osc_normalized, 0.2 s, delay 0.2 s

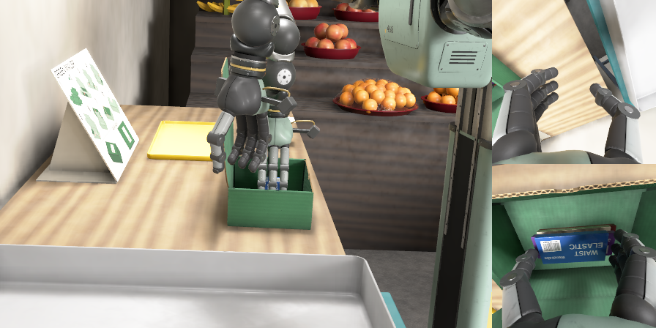R 424 60 842, 0 0 -100, 22 98 0, 118, tips 0 -69 145, 23 68 147, 0 67 146, -23 67 147. L 575 383 979, 13 -1 -99, 72 69 9, 50, tips 0 35 145, 23 -33 146, 0 -33 147, -23 -33 146. Base. Camera 796 1564 1309, -20 -94 -27, -98 19 4

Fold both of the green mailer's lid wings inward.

[-0.038, -0.229, 0.210, -0.012, -0.044, 0.259, -0.82, 0.000, 0.000, 0.000, 0.000, 0.000, 0.000, 0.000, 0.000, 0.000, 0.000, 0.000, 0.000, -0.002, 0.000, 0.001, 0.000, 0.000, 0.000, 0.21, 0.000, 0.000, 0.000, 0.000, 0.000, 0.000, 0.000, 0.000, 0.000, 0.000, 0.000, 0.000, 0.000, 0.000, 0.000]
